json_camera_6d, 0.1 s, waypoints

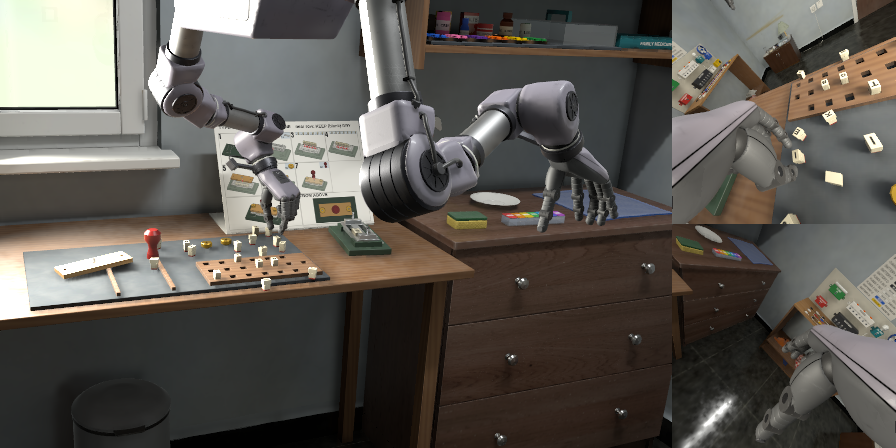R 380 -6 1272, -6 96 29, 78 -14 61, 96, tips 15 -12 123, 26 105 124, 5 106 125, -16 106 122, -40 102 103. L -144 6 1868, -6 96 29, -79 -22 57, 13, tips 14 -27 124, 22 -66 125, 5 -44 74, -11 -40 66, -27 -38 59. Base. Camera 1413, 6 -96 -29
{"right": {"position": [0.380, -0.006, 1.272], "rotation": [-0.622, -0.261, 0.738, 0.781, -0.138, 0.609], "gripper": 0.096, "thumb": [0.015, -0.012, 0.123], "index": [0.026, 0.105, 0.124], "middle": [0.005, 0.106, 0.125], "ring": [-0.016, 0.106, 0.122], "little": [-0.040, 0.102, 0.103]}, "left": {"position": [-0.144, 0.006, 1.868], "rotation": [-0.610, 0.196, -0.768, -0.791, -0.221, 0.571], "gripper": 0.013, "thumb": [0.014, -0.027, 0.124], "index": [0.022, -0.066, 0.125], "middle": [0.005, -0.044, 0.074], "ring": [-0.011, -0.040, 0.066], "little": [-0.027, -0.038, 0.059]}, "base": [0.000, 0.000, 0.000]}

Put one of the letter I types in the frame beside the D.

{"right": {"position": [0.380, -0.006, 1.272], "rotation": [-0.622, -0.261, 0.738, 0.781, -0.138, 0.609], "gripper": 0.096, "thumb": [0.015, -0.012, 0.123], "index": [0.026, 0.105, 0.124], "middle": [0.005, 0.106, 0.125], "ring": [-0.016, 0.106, 0.122], "little": [-0.040, 0.102, 0.103]}, "left": {"position": [-0.140, 0.021, 1.866], "rotation": [-0.609, 0.196, -0.768, -0.791, -0.220, 0.571], "gripper": 0.013, "thumb": [0.015, -0.027, 0.124], "index": [0.022, -0.066, 0.125], "middle": [0.005, -0.044, 0.074], "ring": [-0.012, -0.040, 0.065], "little": [-0.027, -0.038, 0.059]}, "base": [0.000, 0.000, 0.000]}
